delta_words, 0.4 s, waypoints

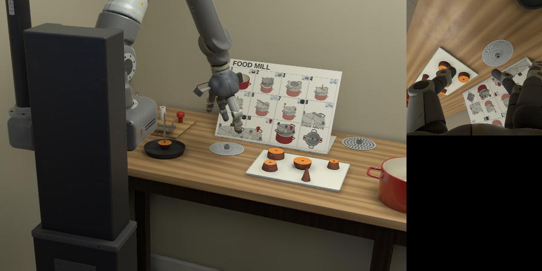R 105 646 1787, 22 97 11, -35 -2 94, 81, tips 0 -53 176, 30 122 159, 0 51 178, -30 124 157. Base. Camera 791, 1 36 93, 100 -2 0

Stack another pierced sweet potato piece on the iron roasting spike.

R right 138 down 24 near 40 tipnear 2 cw 10 tipleft 8t500500500i500503497m500500500r500500500 B500500500
